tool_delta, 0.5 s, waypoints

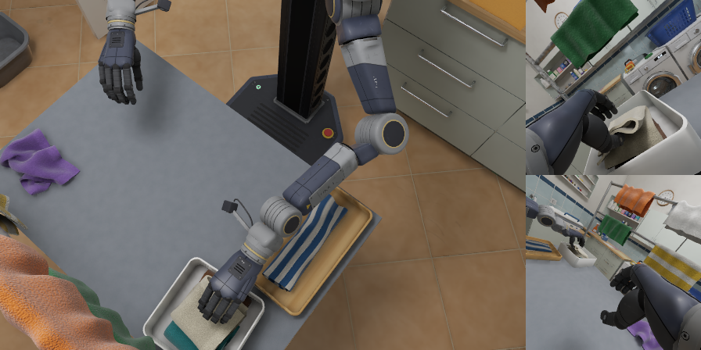R -298 907 574, 8 86 -51, -9 -50 -86, 50, tips 15 14 124, 21 80 125, 4 79 126, -13 80 122, -28 82 109. L -105 996 109, -36 81 -46, 50 58 64, 38, tips 15 -20 124, 21 -73 125, 4 -72 125, -13 -73 121, -28 -74 109. Base. Camera 1099, 0 93 37, 100 0 0

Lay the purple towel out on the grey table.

R500500500500500500501t500500500i500500500m500500500r500500500l500500500 L500496500500500500497t500498500i500502500m500500500r500500500l500500500 B500500500
